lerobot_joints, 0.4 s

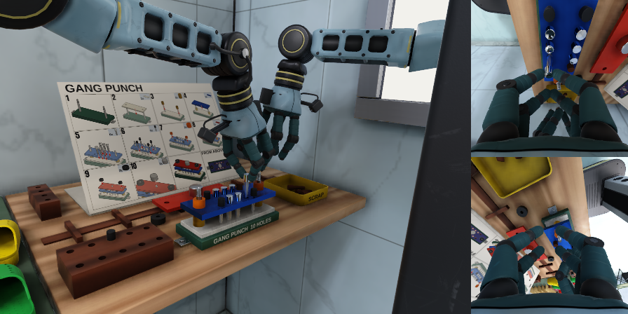R joints -6 37 -17 112 41 -84 -136, 368 -231 139, 6 19 -98, -95 31 0, 17, tips 19 -16 131, 19 17 131, -19 17 131, -19 -16 131. L joints 40 1 -86 78 -137 62 83, 333 -152 118, 3 -35 -94, 100 9 0, 8, tips 18 11 130, 19 -14 130, -19 -4 130, -19 7 130. Torso joints 907. Base. Camera -121 232 295, 77 -58 -25, -59 -80 3
{"right_j1.pos": -6.3, "right_j2.pos": 36.7, "right_j3.pos": -17.1, "right_j4.pos": 111.8, "right_j5.pos": 40.8, "right_j6.pos": -84.1, "right_j7.pos": -136.2, "right_grip.pos": 15, "right_thumb_x.pos": 18.6, "right_thumb_y.pos": -16.3, "right_thumb_z.pos": 130.6, "right_index_x.pos": 18.6, "right_index_y.pos": 16.7, "right_index_z.pos": 131.2, "right_middle_x.pos": -18.6, "right_middle_y.pos": 16.7, "right_middle_z.pos": 130.7, "right_ring_x.pos": -18.6, "right_ring_y.pos": -16.4, "right_ring_z.pos": 130.8, "left_j1.pos": 40.2, "left_j2.pos": 1.5, "left_j3.pos": -86.4, "left_j4.pos": 78.4, "left_j5.pos": -137.0, "left_j6.pos": 61.9, "left_j7.pos": 83.1, "left_grip.pos": 7, "left_thumb_x.pos": 18.4, "left_thumb_y.pos": 10.8, "left_thumb_z.pos": 130.1, "left_index_x.pos": 18.6, "left_index_y.pos": -13.6, "left_index_z.pos": 130.3, "left_middle_x.pos": -18.6, "left_middle_y.pos": -4.1, "left_middle_z.pos": 130.5, "left_ring_x.pos": -18.6, "left_ring_y.pos": 7.2, "left_ring_z.pos": 130.4, "t1.pos": 907.1, "forward.pos": 0.0, "left.pos": 0.0, "turn_left.pos": 0.0}

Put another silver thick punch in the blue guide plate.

{"right_j1.pos": -6.3, "right_j2.pos": 36.7, "right_j3.pos": -17.1, "right_j4.pos": 111.8, "right_j5.pos": 40.8, "right_j6.pos": -84.1, "right_j7.pos": -136.2, "right_grip.pos": 15, "right_thumb_x.pos": 18.6, "right_thumb_y.pos": -16.3, "right_thumb_z.pos": 130.6, "right_index_x.pos": 18.6, "right_index_y.pos": 15.9, "right_index_z.pos": 131.0, "right_middle_x.pos": -18.6, "right_middle_y.pos": 16.0, "right_middle_z.pos": 130.6, "right_ring_x.pos": -18.6, "right_ring_y.pos": -15.7, "right_ring_z.pos": 130.7, "left_j1.pos": 39.7, "left_j2.pos": 1.3, "left_j3.pos": -86.7, "left_j4.pos": 77.4, "left_j5.pos": -137.2, "left_j6.pos": 61.0, "left_j7.pos": 82.7, "left_grip.pos": 0, "left_thumb_x.pos": 18.4, "left_thumb_y.pos": 4.8, "left_thumb_z.pos": 127.8, "left_index_x.pos": 18.6, "left_index_y.pos": -3.4, "left_index_z.pos": 126.3, "left_middle_x.pos": -18.6, "left_middle_y.pos": 6.4, "left_middle_z.pos": 125.3, "left_ring_x.pos": -18.6, "left_ring_y.pos": -3.4, "left_ring_z.pos": 125.3, "t1.pos": 907.1, "forward.pos": 0.0, "left.pos": 0.0, "turn_left.pos": 0.0}
